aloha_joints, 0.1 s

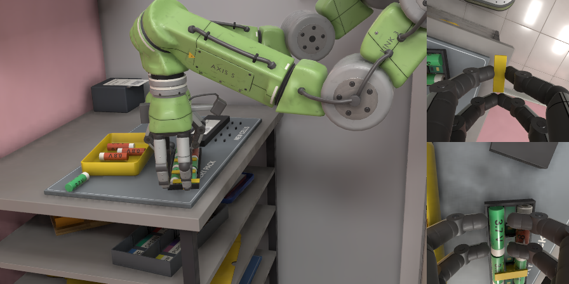R joints -18 -6 49 58 55 -139 -121, 459 -69 25, -13 -2 -99, -97 -22 13, 19, tips 19 -17 130, 18 17 131, -18 17 131, -18 -18 131. L joints -6 -27 50 91 118 151 46, 394 166 62, 0 0 -100, -23 97 0, 7, tips 18 13 146, 18 -10 146, -18 -5 146, -18 5 145. Torso joints 789. Base. Camera 117 1002 425, 23 -92 -32, -97 -23 -5
[-0.098, -0.477, 0.869, 1.593, 2.053, 2.633, 0.810, 0.05, 0.018, 0.013, 0.146, 0.018, -0.010, 0.146, -0.018, -0.005, 0.146, -0.018, 0.005, 0.145, -0.315, -0.099, 0.859, 1.005, 0.953, -2.434, -2.112, 0.15, 0.019, -0.017, 0.130, 0.018, 0.017, 0.131, -0.018, 0.017, 0.131, -0.018, -0.018, 0.131, 0.789, 0.000, 0.000, 0.000]

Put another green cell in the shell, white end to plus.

[-0.099, -0.478, 0.870, 1.594, 2.053, 2.633, 0.810, 0.00, 0.018, -0.006, 0.137, 0.019, 0.019, 0.129, -0.018, 0.022, 0.129, -0.018, -0.020, 0.130, -0.318, -0.147, 0.918, 1.017, 0.987, -2.479, -2.074, 0.15, 0.019, -0.017, 0.130, 0.018, 0.017, 0.131, -0.018, 0.017, 0.131, -0.018, -0.017, 0.131, 0.789, 0.000, 0.000, 0.000]
